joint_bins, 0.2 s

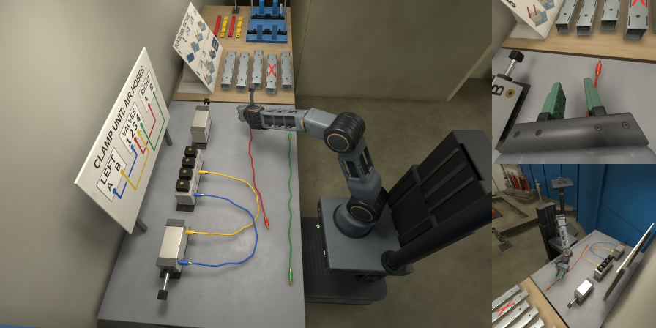R joints 34 26 91 107 -33 93, 518 -421 105, 27 -81 -52, -95 -31 -1, 34. Torso joints 356. Base. Camera 467 439 924, 4 -57 -82, -100 -4 -2

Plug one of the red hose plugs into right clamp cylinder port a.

136 145 109 123 111 143 91 128 128 128 128
